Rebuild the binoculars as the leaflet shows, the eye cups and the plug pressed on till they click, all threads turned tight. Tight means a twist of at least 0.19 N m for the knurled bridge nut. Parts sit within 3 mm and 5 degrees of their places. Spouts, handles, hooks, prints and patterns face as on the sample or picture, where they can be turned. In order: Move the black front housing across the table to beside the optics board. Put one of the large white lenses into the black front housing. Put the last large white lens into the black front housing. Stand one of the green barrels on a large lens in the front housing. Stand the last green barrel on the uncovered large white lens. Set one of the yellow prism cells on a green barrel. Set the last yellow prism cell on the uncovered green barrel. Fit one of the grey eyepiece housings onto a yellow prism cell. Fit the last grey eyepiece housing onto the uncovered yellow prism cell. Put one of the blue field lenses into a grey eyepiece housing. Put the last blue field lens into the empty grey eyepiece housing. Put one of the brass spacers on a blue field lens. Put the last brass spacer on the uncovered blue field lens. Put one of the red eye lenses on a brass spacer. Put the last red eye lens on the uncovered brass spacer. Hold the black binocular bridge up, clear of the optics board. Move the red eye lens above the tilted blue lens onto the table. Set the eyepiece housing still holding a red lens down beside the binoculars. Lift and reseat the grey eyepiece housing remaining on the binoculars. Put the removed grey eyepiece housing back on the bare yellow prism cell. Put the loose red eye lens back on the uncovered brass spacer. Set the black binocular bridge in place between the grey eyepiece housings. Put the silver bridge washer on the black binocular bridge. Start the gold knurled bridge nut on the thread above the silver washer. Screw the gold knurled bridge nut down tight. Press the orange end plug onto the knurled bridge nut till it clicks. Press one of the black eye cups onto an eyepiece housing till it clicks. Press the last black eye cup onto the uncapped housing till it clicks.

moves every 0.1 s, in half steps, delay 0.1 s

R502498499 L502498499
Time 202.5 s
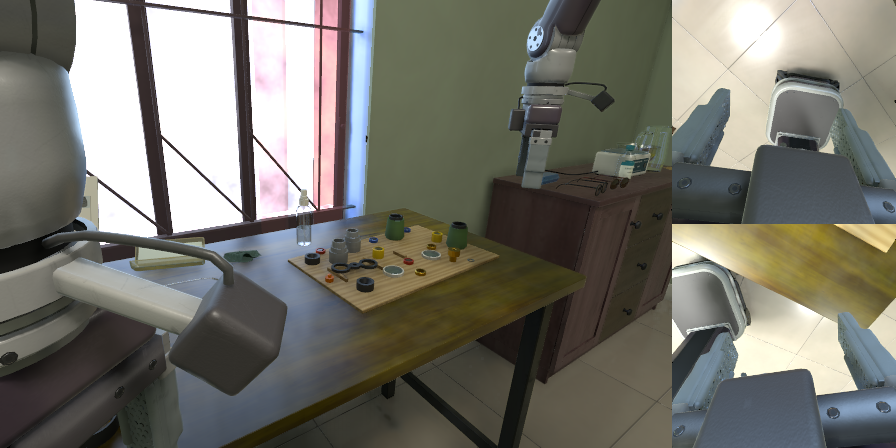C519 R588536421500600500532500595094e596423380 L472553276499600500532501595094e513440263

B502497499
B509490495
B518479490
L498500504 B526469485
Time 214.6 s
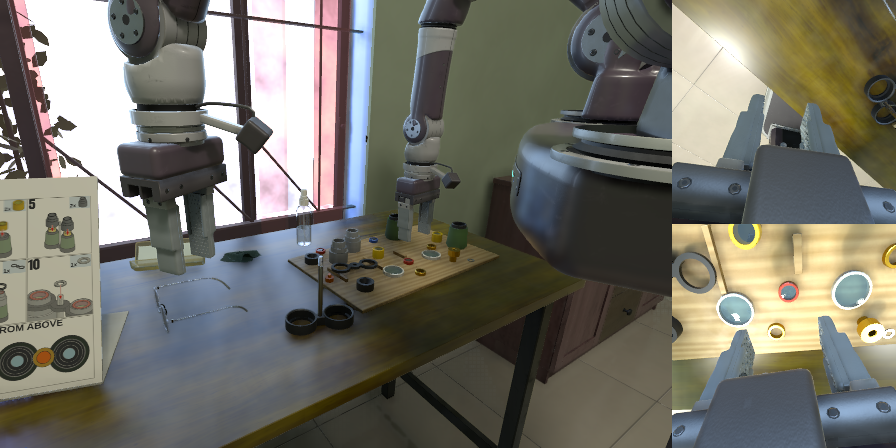C519 R543576448501600500574500567061e552451438 L459545342500600501536499593036e498432327

R458538472500510503500 L458486442499482501500
R477528484 L473490462499488501500
R491520492 L485492475499494501500
R496510499500500500500
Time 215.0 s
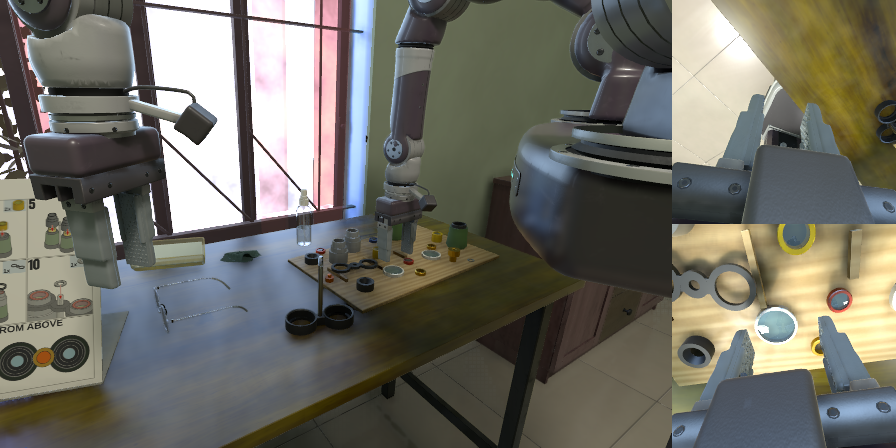C519 R534585442500600500579500562061e543459434 L450542330500600500523500597036e494432319

hold
R500498500 L501498499
hold
hold
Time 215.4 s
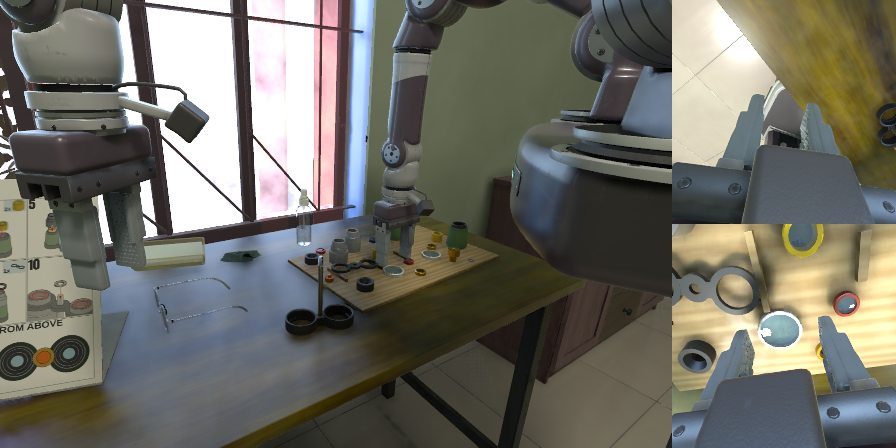C519 R533586442500600500579500562061e542460434 L449542329500600500522500597036e494432319

hold
hold
R503498500
R503496500
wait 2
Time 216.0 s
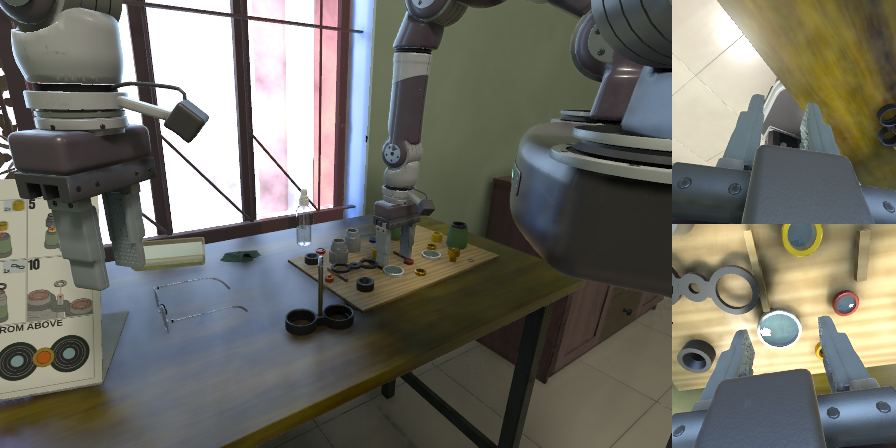C519 R533586442500600500579500562061e542460434 L449542329500600500522500597036e494432319

hold
R500506497
R497514494
R495520493
R497524494
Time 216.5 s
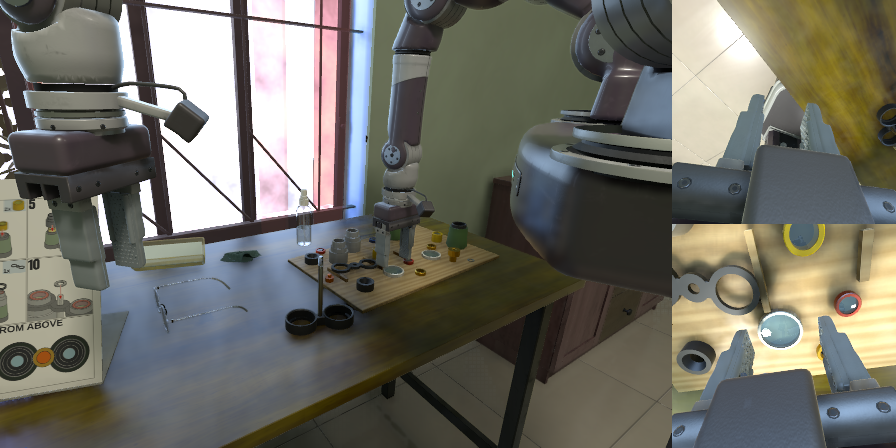C519 R533587441500600500579500562061e542461434 L449542329500600500522500597036e494432319

R498520496
R501512499501500501460
R500504500501500501460
R503500500500500500460
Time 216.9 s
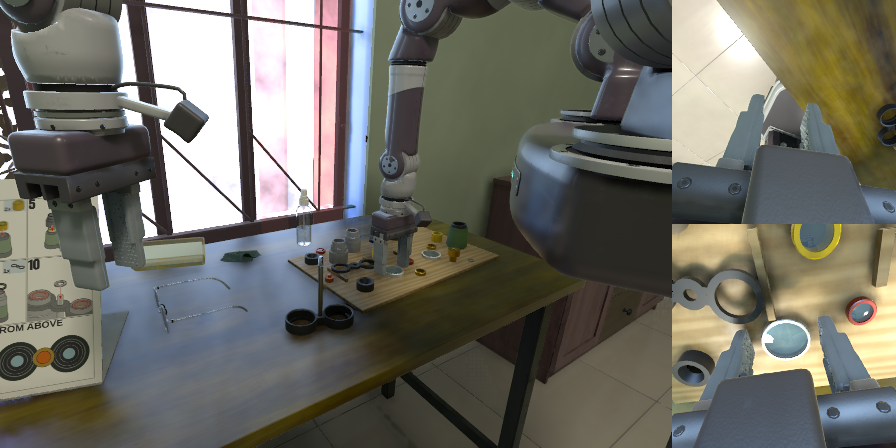C519 R532592440500600500579500562049e541465434 L449542329500600500522500597036e494432319

R501500499500500500490
R501498499500500500490
R501490499500500500490
R501478499
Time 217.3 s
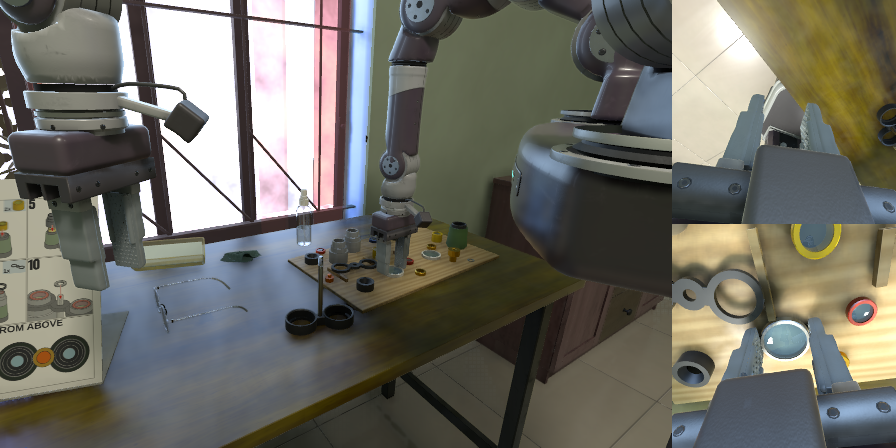C519 R532592440500600500579500562044e541465434 L449542329500600500522500597036e494432319

R500466494500502500500
R494460486500508500500
R486468474500524500500
R479482461500542500500
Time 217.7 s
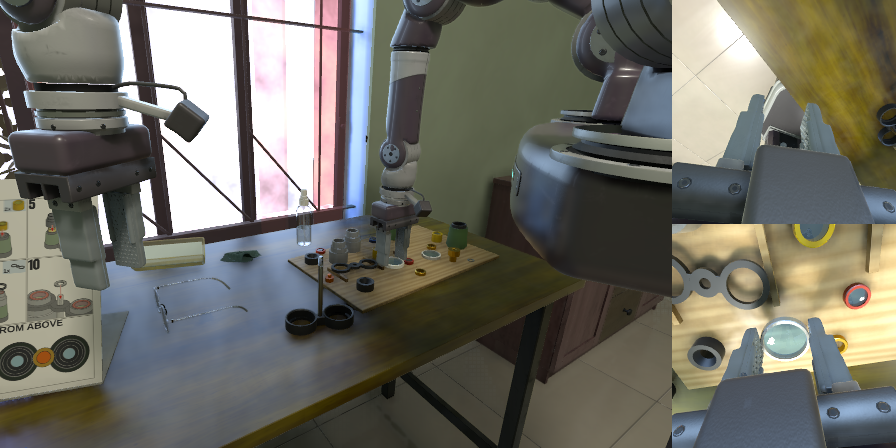C519 R531585438500600500581500558044e541460432 L449542329500600500522500597036e494432319

R472494447500556500500
R466498439500564500500
R463498434500568500500
R460498434500568500500
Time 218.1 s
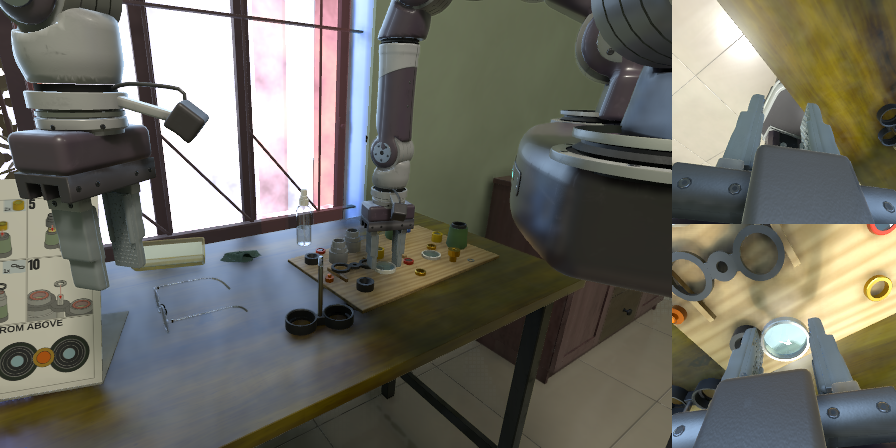C519 R525584427500600500598500520044e535458424 L449542329500600500522500597036e494432319

R460498434500568500500
R460498434500568500500
R460498434499568501500
R462498435499566501500
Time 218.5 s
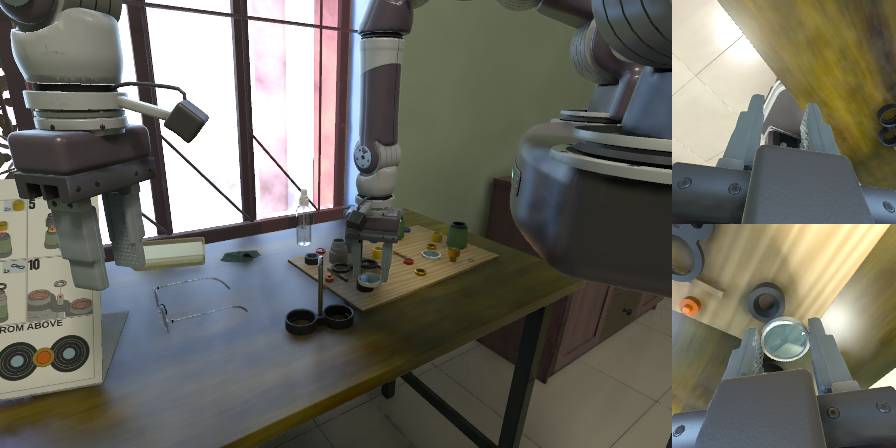C519 R517584413500600501596500472044e526457412 L449542328500600500522500597036e494432319

R462498441499560501500
R468498449499552501500
R474502457499544501500 L501498501
R482508467500536500500
